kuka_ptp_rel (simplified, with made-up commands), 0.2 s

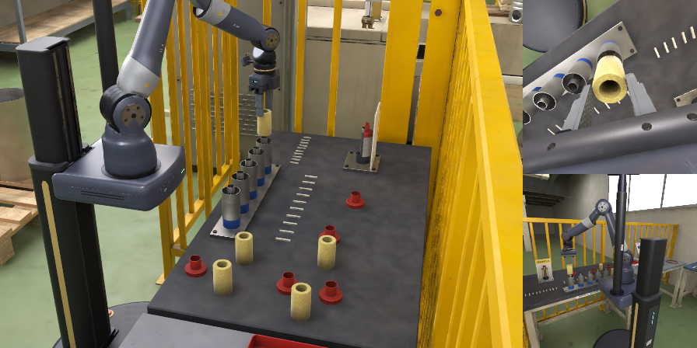R joints -47 31 89 0 60 62, 361 318 222, 0 0 -100, 26 97 0, 42. Torso joints 576. Base. Camera 813 -1412 908, -23 86 -45, 97 26 0

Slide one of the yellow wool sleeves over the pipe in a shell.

PTP_REL {A1 -0.01, A2 0.98, A3 0.68, A4 0.00, A5 -1.66, A6 0.02}
GRIP(32.0)
